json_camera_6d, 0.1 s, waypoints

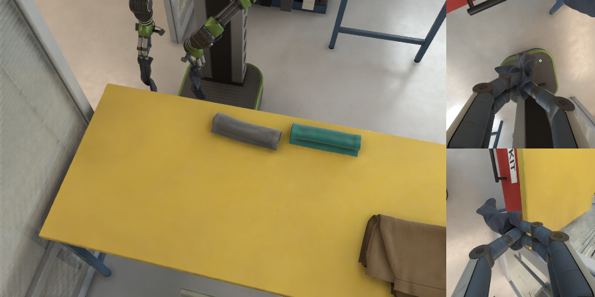R -338 -402 1848, -12 90 42, -21 39 -89, 0, tips 0 -7 145, 12 6 147, -12 6 147. L -123 -377 1954, 6 50 86, -80 -49 34, 0, tips 0 11 146, 12 -5 147, -12 -5 147. Base. Camera 2328, -3 -47 -88
{"right": {"position": [-0.338, -0.402, 1.848], "rotation": [0.970, 0.199, -0.137, -0.208, 0.395, -0.895], "gripper": 0.000, "thumb": [0.000, -0.007, 0.145], "index": [0.012, 0.006, 0.147], "middle": [-0.012, 0.006, 0.147]}, "left": {"position": [-0.123, -0.377, 1.954], "rotation": [-0.594, 0.711, -0.376, -0.803, -0.491, 0.338], "gripper": 0.000, "thumb": [0.000, 0.011, 0.146], "index": [0.012, -0.005, 0.147], "middle": [-0.012, -0.005, 0.147]}, "base": [0.000, 0.000, 0.000]}

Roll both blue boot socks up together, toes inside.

{"right": {"position": [-0.336, -0.421, 1.814], "rotation": [0.970, 0.206, -0.127, -0.190, 0.324, -0.927], "gripper": 0.000, "thumb": [0.000, 0.009, 0.137], "index": [0.012, -0.008, 0.141], "middle": [-0.012, -0.006, 0.141]}, "left": {"position": [-0.111, -0.386, 1.931], "rotation": [-0.713, 0.617, -0.333, -0.693, -0.550, 0.466], "gripper": 0.000, "thumb": [0.000, -0.007, 0.137], "index": [0.012, 0.008, 0.140], "middle": [-0.012, 0.008, 0.141]}, "base": [0.000, 0.000, 0.000]}
